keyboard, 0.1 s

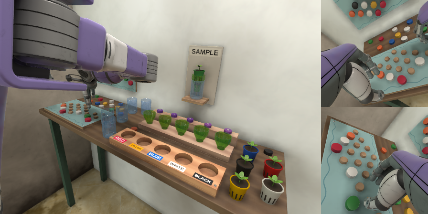R -360 308 802, 0 100 1, -44 -1 90, 37, tips 16 21 125, 24 73 125, 7 73 125, -10 40 65. L -568 222 797, 0 100 0, -33 0 -94, 33, tips 15 -23 124, 24 -70 125, 6 -71 126, -10 -41 65. Base. Camera 1189, 1 36 93, 100 -4 0

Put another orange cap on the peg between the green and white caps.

R> d21 r7 s11
